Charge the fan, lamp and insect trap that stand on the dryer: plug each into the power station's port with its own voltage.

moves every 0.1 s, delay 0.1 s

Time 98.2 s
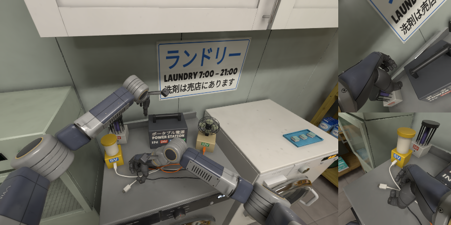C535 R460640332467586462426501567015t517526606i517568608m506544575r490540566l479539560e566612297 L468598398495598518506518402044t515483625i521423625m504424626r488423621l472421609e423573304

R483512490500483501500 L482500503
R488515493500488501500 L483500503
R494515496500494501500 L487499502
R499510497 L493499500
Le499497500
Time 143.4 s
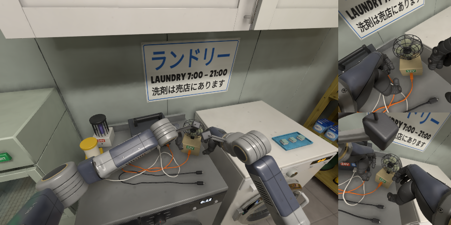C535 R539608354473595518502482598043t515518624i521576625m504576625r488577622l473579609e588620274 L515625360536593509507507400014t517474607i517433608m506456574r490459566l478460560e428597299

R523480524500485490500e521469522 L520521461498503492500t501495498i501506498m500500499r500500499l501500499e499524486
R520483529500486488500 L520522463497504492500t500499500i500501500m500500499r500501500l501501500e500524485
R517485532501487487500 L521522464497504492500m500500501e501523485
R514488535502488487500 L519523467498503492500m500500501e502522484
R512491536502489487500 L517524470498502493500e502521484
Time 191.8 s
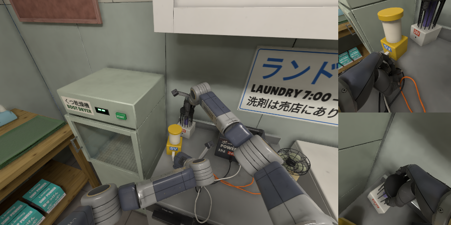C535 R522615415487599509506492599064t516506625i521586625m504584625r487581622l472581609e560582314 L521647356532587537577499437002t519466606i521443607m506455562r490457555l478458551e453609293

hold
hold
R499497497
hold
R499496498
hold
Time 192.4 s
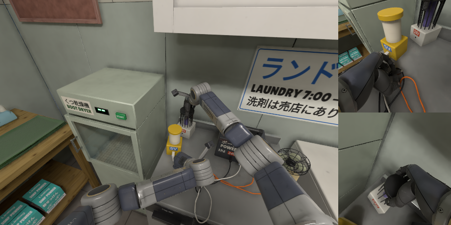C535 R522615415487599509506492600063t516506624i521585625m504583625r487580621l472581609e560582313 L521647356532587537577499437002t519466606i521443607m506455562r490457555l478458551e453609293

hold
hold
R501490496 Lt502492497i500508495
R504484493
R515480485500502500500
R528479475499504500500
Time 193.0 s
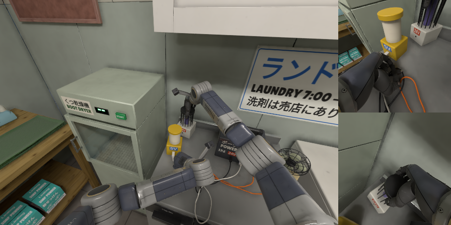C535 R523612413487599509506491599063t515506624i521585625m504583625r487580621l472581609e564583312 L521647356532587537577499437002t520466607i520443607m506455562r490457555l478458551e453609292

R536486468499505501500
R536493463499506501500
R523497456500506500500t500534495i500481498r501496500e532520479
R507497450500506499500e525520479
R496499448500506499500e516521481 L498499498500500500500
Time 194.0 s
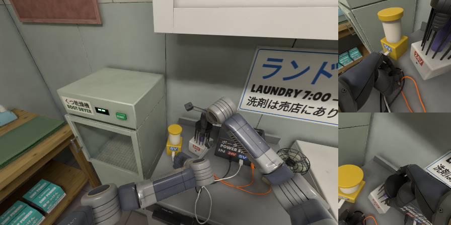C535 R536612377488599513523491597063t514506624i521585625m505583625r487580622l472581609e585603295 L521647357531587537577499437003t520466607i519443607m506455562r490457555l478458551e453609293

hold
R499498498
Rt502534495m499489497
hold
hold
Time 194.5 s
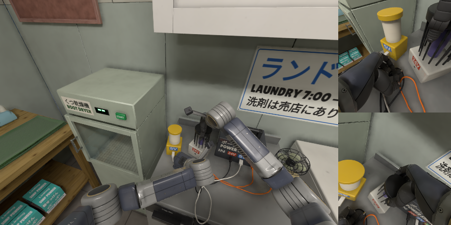C535 R537615377488599512523491597063t514506624i521585625m504583625r487580622l472581609e585603295 L521647357531587537577499437003t520466607i519443607m506455562r490457555l478458551e453609293

hold
R498497499
R498498499500500499500
hold
hold
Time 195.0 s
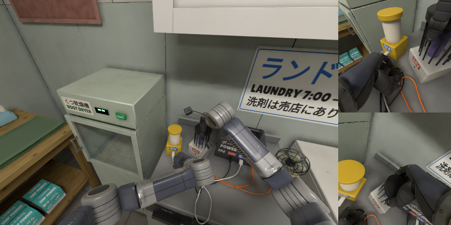C535 R536615377489599512523491597063t514506624i521585625m504583625r487580622l472581609e585603295 L521647357531587537577499437003t520466607i519443607m506455562r490457555l478458551e453609293

R500501498499500500500 L501499502500501500500t500491496i501508496
R500504498 L504499505499503501500
R500508497499500499500 L506499508499504501500
R499511497498500499500 L506499509499504501500
R499514497 L506500508499504500500
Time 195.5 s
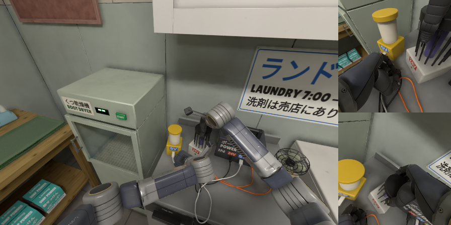C535 R537616378489599510523492597059t514508624i521584625m504580624r487579622l472581609e585604295 L523648360532588534574499433002t519466607i519443608m506455562r490457555l478458551e455607295

R499514497498501499500t503531496m500492499r501498500 L505500507500504500500
R499514497 L502499505
Rt503531496i499484499m501495500r500499500
hold
hold
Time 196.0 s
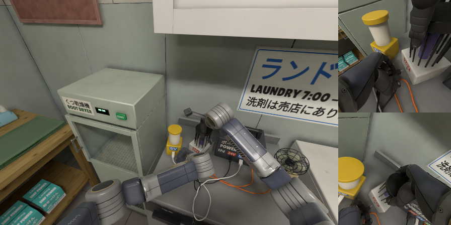C535 R537617378490599510524493597057t513510624i522585624m504579624r488579622l472581609e584604296 L525648363533588533572499430002t519466607i519443608m506455562r490457555l478458551e456606295

hold
hold
Rr500497499 L499500500
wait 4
L502500505500503500500e499495503
L504499509500506499500
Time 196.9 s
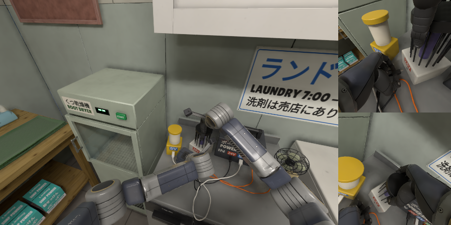C535 R537617378490599510524493597057t512511624i522585624m504579624r488579621l472581609e584604296 L525648364533588533571500429002t519466607i519443608m506455562r490457555l478458551e456605296

L503499507
L502499504
R496512495 L503499502
R495514495498499501500 L503499502
R494515495 L503499502501501500500
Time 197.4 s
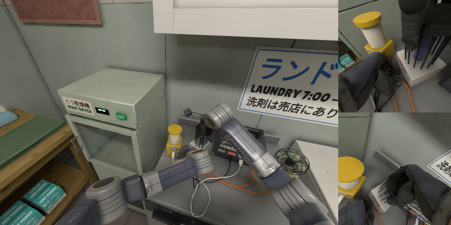C535 R537617378490599510523493597056t511511624i522585624m504580624r488579621l472581609e584604296 L527648366535588531568499427002t519466606i519443608m506455562r490457555l478458551e457604296

R493515494 L504499502t501490495i501509495
R492516493 L504499502t501488493i501511493
R492518493 L504499502500500499500t502486492i502513492
Lt502484491i503514491
R494518495497499501500 L502499501t502483490i503516490
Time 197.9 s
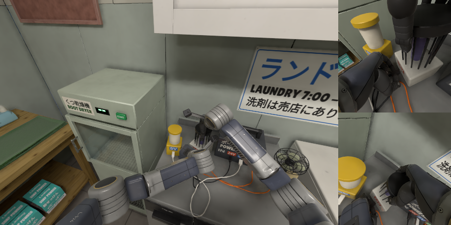C535 R536618378490599511523492597055t509513624i522586624m504580624r488580621l472581609e584605296 L528648367535588532568499427002t519466606i519443608m506455562r490457555l478458551e458603297

R494517495 Lt502482489i503517489
hold
hold
hold
hold
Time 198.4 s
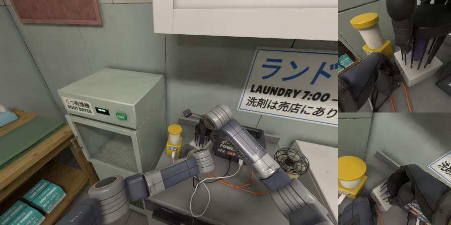C535 R536618378489599510523492597055t508513624i522586624m504580624r488580621l472581609e584605296 L529648367536588532568499427002t518466606i519443608m506455562r490457555l478458551e458603297

hold
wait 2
R494517495 L502499501
R493517494 L503499501
R492517494 L504499501501500499500
R492517494497499501500 L504500502
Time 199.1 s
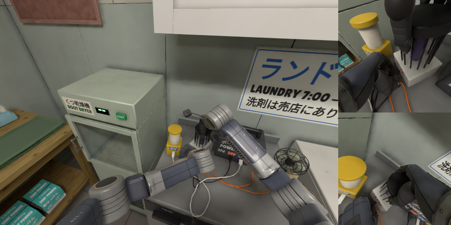C535 R536618377489599510523492597055t508513624i522586624m504580624r488580621l472581609e584605296 L529648367536588532568499427002t518466606i519443608m506455562r490457555l478458551e459603297

L503500501500500500500
hold
hold
R498515498498501501500t504513499i499491500m500497500r500498500 L500499500t501490495i502509495
R501511500499501500500t501500500i500499500m500499500r500499500 L497499499t500500501i500501500
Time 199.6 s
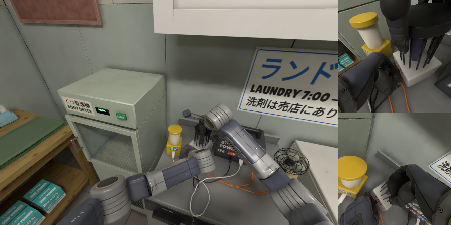C535 R536618378489599510523492597055t508513624i522586624m503580624r488580621l472581609e584605296 L529648368536588533569499427002t518466606i519443608m506455562r490457555l478458551e459603297

R500506500t500499500i500501500m500502500r500502500l500502500 L497500499500500500500t500502500i500499500
R497501497500500500500t500498500i500502500m500503500r500503500l500503500 Lt500503500i499497500
R496496495t500497500i500503500m500504500r500505500l500503500 L499499498t500504500i499496500
R497494495500499500500t503491501i499506501m500509501r500510500l500507500 Lt500507501i499492500m500501503r500501502l500501501
R498494497501499500500t505482501i499514501m501517501r500521500l500513497 Lt499506501m500502507r500502506l501503503
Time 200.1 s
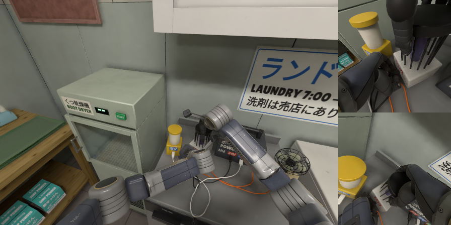C535 R536617376490599509522493597065t508508624i522592624m503584624r488585621l472586609e584604295 L529648367536588533569499427010t518471607i518438608m506455563r490457556l478458551e458603296

Rt506481499i498517498m501525500r500524500l500516494 Lt499501500m500502507r500501504l500501504
Rt505486498m501523499r500514500l500513494 Lm500501507r501503504l501501503
Ri498505498m500510500r500506500 Lt500498499m500500505r500501505l501501505
Ri499503498m500500501
Rt501499500m500496501l500502499 Lm500500502r500499503l500500504
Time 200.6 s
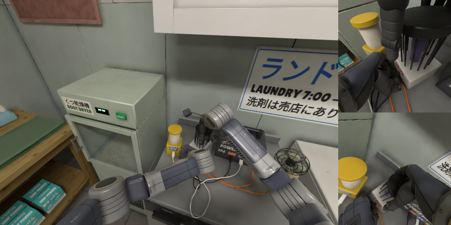C535 R536617376490599510522492597096t514489623i520608623m504610625r488607621l472603603e584604295 L529648367536588533569499427012t517473607i518434608m506457573r490460563l479461557e458603296

Ri501498500 Lm500500501r500500502
Ri501497502 Lr500500501l500500501
Rr500499500
hold
hold
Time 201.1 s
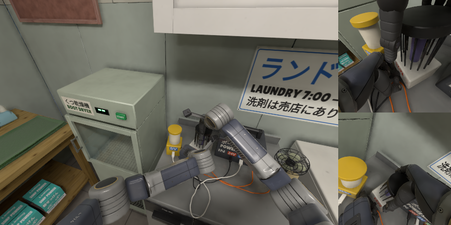C535 R536617376490599510522492597096t515488623i521607624m504607625r488607622l472605602e584605295 L529648367535588532569499427012t518472607i518434608m506457574r490460566l478461560e458603296

R499497501e501495503 L498494497
R500493503e501492505 L496489496
R500484502e500489508 L496488496
R499475500 L497490496
R499472499 L496488495
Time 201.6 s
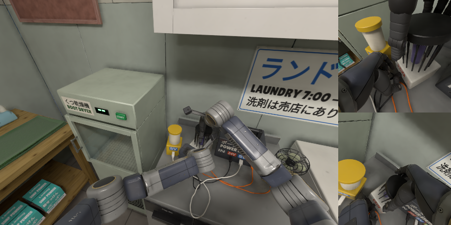C535 R536612378489599510522492597096t515488623i521605624m504607625r488606622l472605602e585600298 L528644365535588533569499427012t518472606i518434608m506457574r490460566l478461560e457603296

R499473498 L492483491
R499476494501499499500 L485474484500502502500e483497504
R499479490 L478467478500504505500e476496505
R500484487502498499500 L468468478500506506500e469499502
R500489485502497498500 L460475481500506506500e462502499
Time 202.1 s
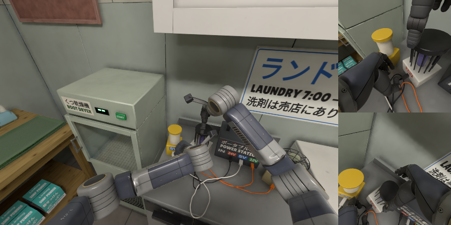C535 R536599374490599512520490597096t515488623i521605624m504607625r488606622l472605602e585595300 L518630357532589531565503424012t518472606i518434608m506457574r490460566l478461560e446602298

R500493485502497498500 L453483485500506505500e457503495
R499495486502498499500 L450488488500505505500e455505490
R499496487502498499500 L448490490499505504500e456504487
R500496486501498498500 L448491491499505504500e456503484
R500495486501498498500 L448491491500504505500e457502481
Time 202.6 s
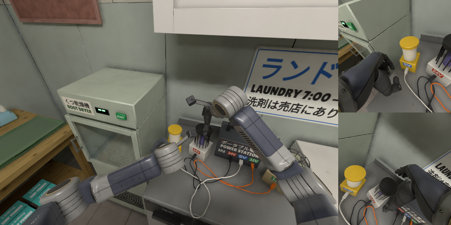C535 R537596368492599515516486598096t515488623i521605624m504607625r488606622l472605602e588596298 L494623351528592528557508418012t518472606i518434608m506457574r490460566l478461560e422604292

R500495487502498499500 L449492491500504505500e460502478
R500496488502498499500 L452493491499504504500e463501476
R500497489501498499500 L457494492499504503500e467500476
R500497492 L468495494500503503500
R500498494501499500500 L480497496
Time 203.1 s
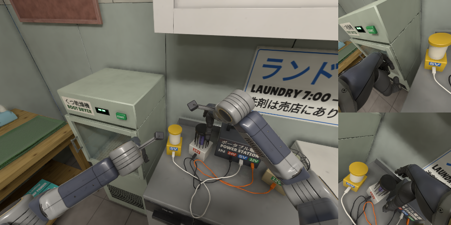C535 R537594362494598518512483598096t515488623i521605624m504607625r488606622l472605602e590597296 L469620347523594526550511414012t518472606i518434608m506457574r490460566l478461560e403605280

L491498498
R501499499500500500500
R500499499
hold
hold
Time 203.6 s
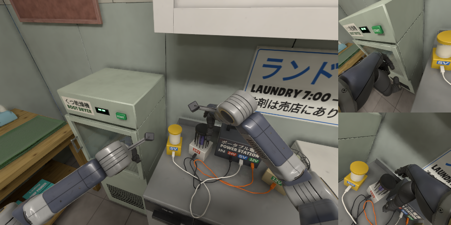C535 R537594362494598518512483598096t515488623i521605624m504607625r488606622l472605602e590597296 L465619347523594526549512414012t518472606i518434608m506457574r490460566l478461560e402605278

hold
L501499499
hold
hold
hold
hold
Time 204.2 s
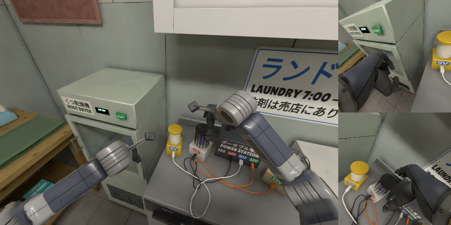C535 R537594361494598518512483598096t515488623i521605624m504607625r488606622l472605602e590597296 L465619347523594526549512414012t518472606i518434608m506457574r490460566l478461560e402605278

hold
hold
hold
hold
hold
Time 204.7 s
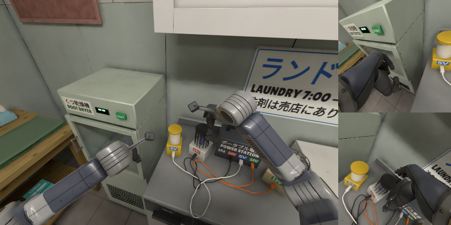C535 R537594362494598518512483598096t515488623i521605624m504607625r488606622l472605602e590597296 L465619347523594526549512414012t518472606i518434608m506457574r490460566l478461560e402605278

hold
hold
hold
hold
hold
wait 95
done
